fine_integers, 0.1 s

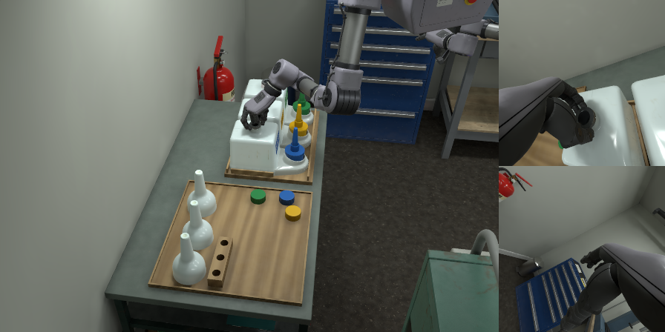R 309 -300 329, 56 -32 -77, 83 26 49, 96, tips 15 -12 123, 26 105 124, 5 106 125, -16 106 122, -40 102 103. L 256 455 197, 0 -1 -100, 0 -100 1, 37, tips 15 -21 124, 23 -73 125, 5 -72 125, -12 -43 56, -28 -40 51. Base. Camera -1146 997 1234, 73 -27 -63, -36 -93 -1
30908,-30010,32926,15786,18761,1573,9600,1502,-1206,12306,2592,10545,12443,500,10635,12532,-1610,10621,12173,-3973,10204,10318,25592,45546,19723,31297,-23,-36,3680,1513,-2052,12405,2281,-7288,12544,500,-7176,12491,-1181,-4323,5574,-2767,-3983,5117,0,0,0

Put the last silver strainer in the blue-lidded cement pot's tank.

30911,-30016,32935,15785,18761,1573,9600,1499,-1201,12307,2592,10539,12445,500,10631,12533,-1610,10615,12175,-3972,10200,10320,25582,45528,19712,31289,-25,-40,3795,1513,-1956,12404,2282,-7397,12550,500,-7282,12499,-1167,-4286,5577,-2733,-3940,5138,-11,-17,1
